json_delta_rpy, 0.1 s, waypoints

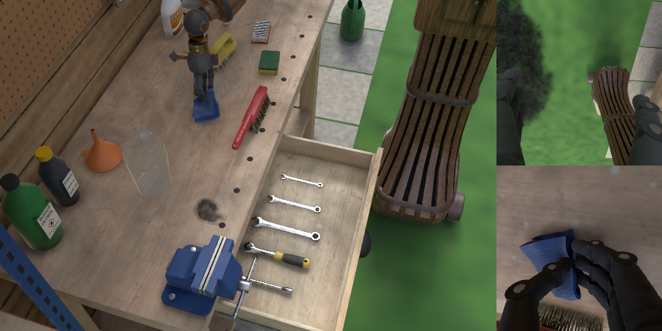R 426 -750 209, 20 4 -98, -96 -18 -20, 2, tips 0 -18 145, 23 1 145, 0 2 147, -23 -1 146. L 436 370 454, 0 0 -100, 0 -100 0, 126, tips 0 76 145, 23 -74 147, 0 -74 147, -23 -74 147. Camera 1517 -176 1350, -58 -23 -78, -32 95 -5

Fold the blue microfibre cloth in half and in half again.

{"right": {"position": {"x": 1.0, "y": 0.4, "z": 8.6}, "grip": 0.00, "thumb": {"thumb_x": 0.0, "thumb_y": 4.3, "thumb_z": -1.5}, "index": {"index_x": 0.0, "index_y": -0.3, "index_z": -0.2}, "middle": {"middle_x": 0.0, "middle_y": -3.8, "middle_z": -1.5}, "ring": {"ring_x": 0.0, "ring_y": -0.7, "ring_z": -0.3}}, "left": {"position": {"x": -0.1, "y": 0.0, "z": -0.4}}}
